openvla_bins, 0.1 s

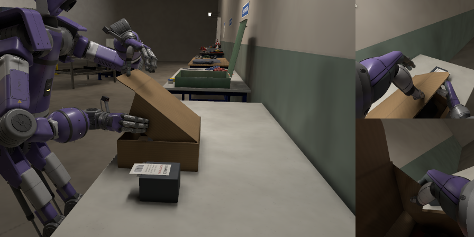R -112 14 1053, 99 13 10, 10 2 -100, 0, tips 15 39 124, 20 53 125, 4 50 125, -12 50 120. L -145 -175 1115, 0 98 -18, -84 10 53, 78, tips 14 -1 125, 21 -94 125, 4 -95 125, -13 -95 122. Base. Camera 1251, 1 -97 -25

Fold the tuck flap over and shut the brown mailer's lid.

128 128 128 128 128 128 0 128 128 128 128 128 128 128 128 128 128 128 128 127 132 129 128 128 128 214 128 128 128 128 128 128 128 128 128 128 128 128 128 128 128
